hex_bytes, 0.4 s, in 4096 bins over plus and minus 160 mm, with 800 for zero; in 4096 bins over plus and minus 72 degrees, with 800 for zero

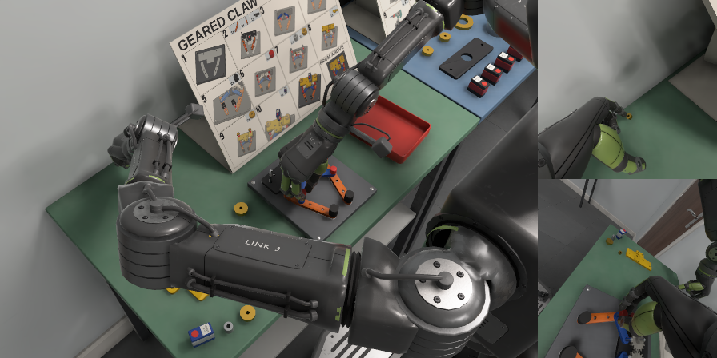R 69 853 564, -1 100 2, -82 0 -57, 6, tips 15 34 125, 23 55 125, 7 56 126, -10 42 56, -22 42 51. L -250 879 640, 0 100 -1, 70 -1 -72, 55, tips 15 1 124, 15 -95 126, 6 -44 74, -10 -40 66, -22 -39 60. Base. Camera 915, 0 82 57, 100 0 0

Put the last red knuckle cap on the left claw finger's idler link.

80280C815800800800FFF8008008008008008008008008008008008008008008008008008008008008006D5800800800800800800800800800800800800800800800800800800
